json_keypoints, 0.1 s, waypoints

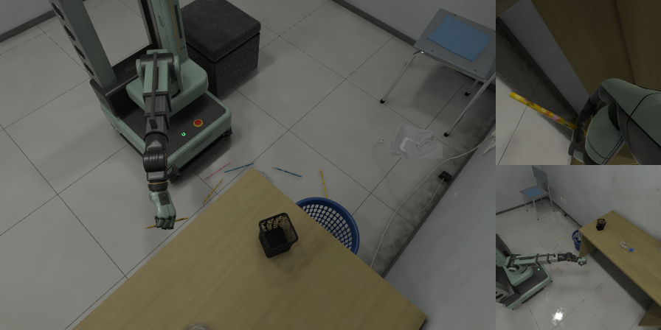R 610 -445 522, 7 -53 -84, 97 -16 19, 0, tips 18 37 106, 19 54 108, 7 44 67, -10 42 59. Camera 1054 -527 1624, -32 37 -87, 72 69 3
{"arm": {"points": [600.7, -381.7, 623.8, 599.9, -443.6, 520.6, 619.3, -446.9, 524.3], "thumb": [17.8, 37.0, 106.0], "index": [19.3, 54.2, 108.1], "middle": [6.5, 44.4, 66.6], "ring": [-10.2, 42.3, 58.7]}}

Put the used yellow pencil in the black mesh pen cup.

{"arm": {"points": [599.2, -339.8, 685.3, 604.2, -410.4, 587.8, 624.7, -411.3, 591.8], "thumb": [17.5, 39.2, 105.0], "index": [18.8, 51.8, 107.0], "middle": [6.5, 44.5, 66.6], "ring": [-10.2, 41.3, 59.6]}}
